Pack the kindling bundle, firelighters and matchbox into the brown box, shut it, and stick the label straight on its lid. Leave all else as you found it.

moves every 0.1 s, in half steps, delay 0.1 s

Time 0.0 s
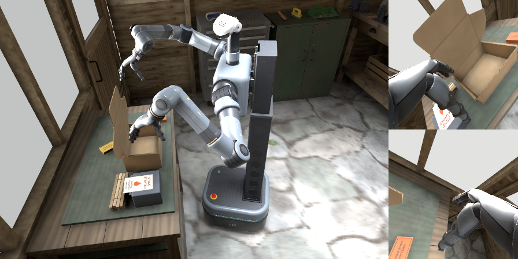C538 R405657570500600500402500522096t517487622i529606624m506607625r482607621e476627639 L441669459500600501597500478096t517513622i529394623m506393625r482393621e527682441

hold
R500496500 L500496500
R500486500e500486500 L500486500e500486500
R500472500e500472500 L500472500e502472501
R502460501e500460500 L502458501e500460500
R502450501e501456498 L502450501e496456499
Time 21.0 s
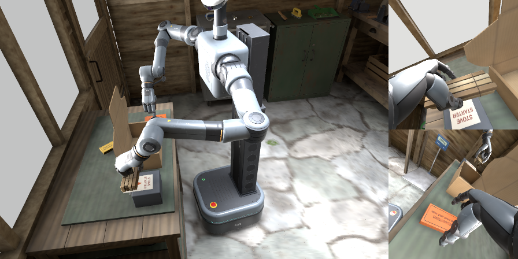C538 R428703554501600496502496400060t517494624i528598625m506544575r487540567e448626661 L426681430495596527598499522033t516488624i526423625m506455564r487458557e542640432

L510502629500498500500
L503504625500498500500
L495504623500498500500
L489506622
L486508610
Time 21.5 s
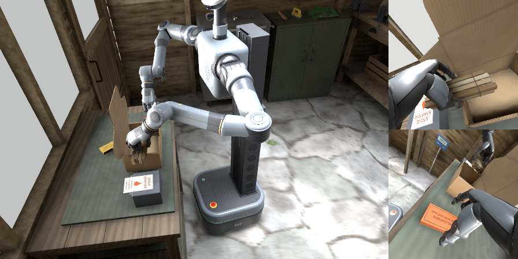C538 R428703554501600496502496400060t517494624i528598625m506544575r487540567e448626661 L428681464494597525597500524033t516488624i526423625m506455563r487458557e542642433

L487508594500498500500
L488506573
L491504554
L496502528
L500500508
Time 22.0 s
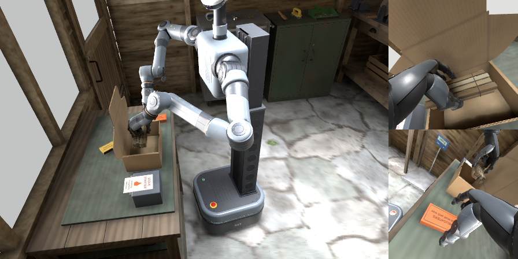C538 R428703554501600496502496400060t517494624i528598625m506544575r487540567e448626661 L424683488494597525597500525033t516488624i526423625m506455563r487458557e528652434

hold
hold
R502514494t500504500i500495500 L499528504t503487499r500499499
R503530490 L496558507
R502538492i500495500 L496578505t503488499i499512498
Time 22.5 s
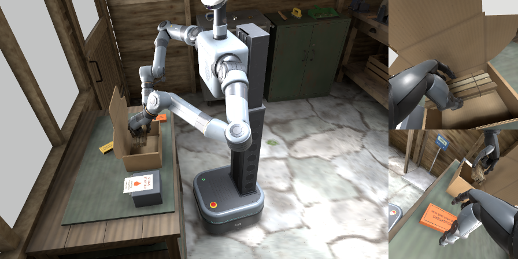C538 R428704553500600496502496400058t517495624i528596625m506544575r487540567e447627661 L424685489494597525597500525033t516488624i526423625m506455563r486458557e528654435

R502536494t500503500i500495500 L499584502
R501528498t500503500i500495500 L502582499
R502518501t500503500i500495500 L502570499499502502500t502489499
R502508501t500503500i500495500 L502554501
Rt499503500i499495500 L500538500
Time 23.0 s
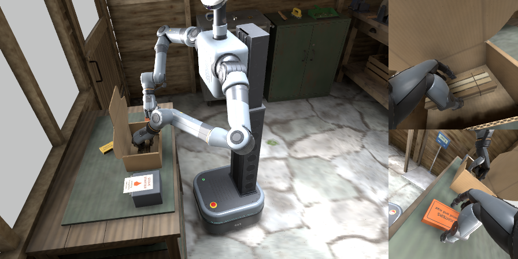C538 R428712552501600496502496400048t517501624i527588625m506544575r487540567e446633659 L424706490494597525597500524033t517488624i526423625m506455563r486457556e531663440

Ri499495500 L501518498
Rt500503500i500495500 Lt501488499i499510498
Ri499495500
Ri499495500
Rt500502500i500495500
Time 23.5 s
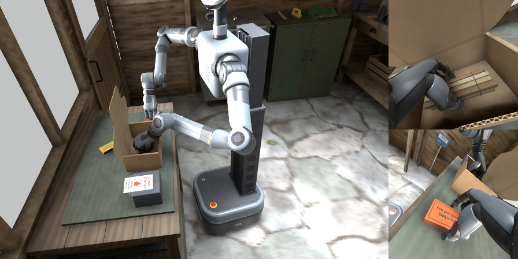C538 R428712552501600496502496400041t517504624i527580625m506544575r487540567e446633659 L424711490493596525597501524034t518489624i526423625m506455563r486457556e532665441

Rt500502500i500495500
Rt500502500i500495500
Rt500499500i500499500
Rt500503500i500496499m500500499r500500499
Rt500508500i499492498m500500497r500500497
Rt500511500i499491498 L500506500t500491500i499507500
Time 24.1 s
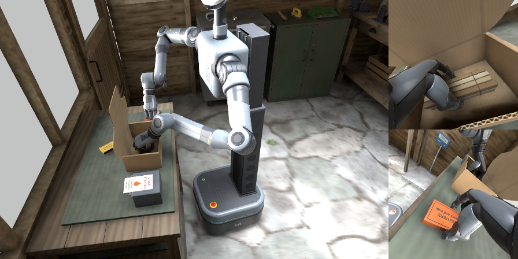C538 R428712552501600496502496400037t517505624i526574625m506544574r487540566e446633659 L424711490493596525597501524033t518489623i526423624m506455563r486457556e532665441

Rt501510500m500500497r500500497 Lt500497500i500503500
R498498499t501511500i499490499m500500497r500500497 L501504498t500501500i500499500
R498480499m500500497r500500497 L501500498t500501500
R499460498m500500497r500500497 L500494500t500502500i500498500
R497442489 L500474500t500502500i500498500
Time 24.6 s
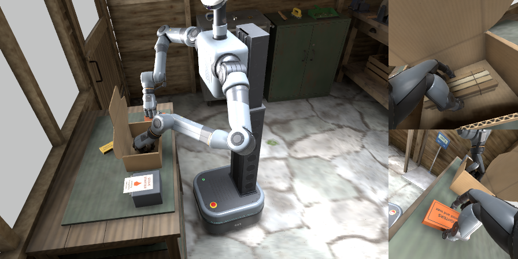C538 R428710552501600496502496400035t516506624i526573625m506544569r487540561e446632659 L424711490494597525597500524036t517491624i526421625m506455563r486457556e532665441

R492432475500502500500t502511500m500500497r500501497 L500450500t501505500i501493500m500500502r500501502e492476485
R486426453 L500426500t500504500i501493500m500500506r500501505e487466480
R480424430501502498500i499490498m500500497r500501498 L500406500500498500500t500502500m500502507r500501505e485462479
R480430414500504500500 L499402496504494501500m500501507r500501505e491462481
R484438402 L501402488509490505500i500499500m500500505r500501505
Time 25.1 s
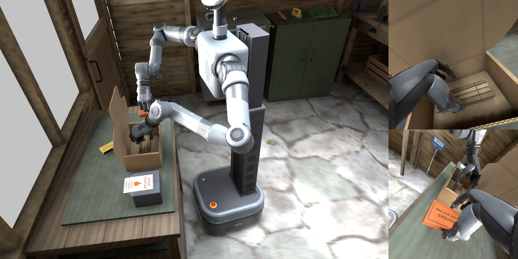C538 R425691540501600496500496400035t516507624i526573625m506544565r487542557e441627654 L424693490493596525597500525044t517495624i527414625m506457570r487458561e530658437

R488454395500502500500m500501498r500501499 L503398474518482509500m500499504r500501505
R494470388500504500500 L503394459523476513500
R496492387499504502500 L503392451527472516500
R495510389499504502500 L504392447529470516500
R492516400499504502500 L504392449529470514500
